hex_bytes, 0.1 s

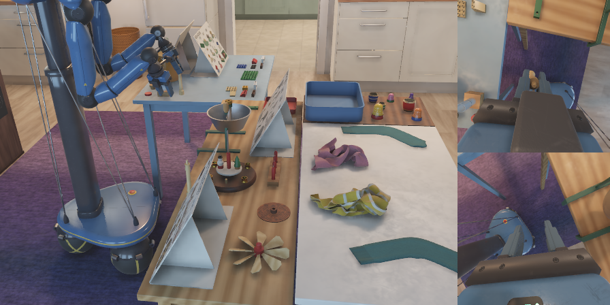R -319 778 2052, 18 90 40, 92 -1 -40, 44. L -286 786 2390, 44 90 -6, -16 1 -99, 20. Base. Camera 999, -2 47 88, 100 4 0

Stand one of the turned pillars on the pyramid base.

8038038048008008008898027FC804800800800E298227AF7BE
